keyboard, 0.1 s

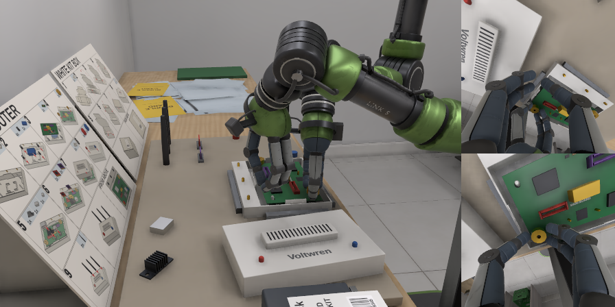R 154 375 747, 1 100 6, 16 -6 99, 25, tips 0 -21 145, 12 21 147, -12 20 146. L 58 326 678, 0 100 0, -57 0 82, 8, tips 0 13 145, 12 -12 146, -12 -12 147. Base. Camera 435, -1 38 93, 100 1 0

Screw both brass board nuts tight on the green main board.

R> a8 r4 w13 q2 x1 L> middle 0 0 -1
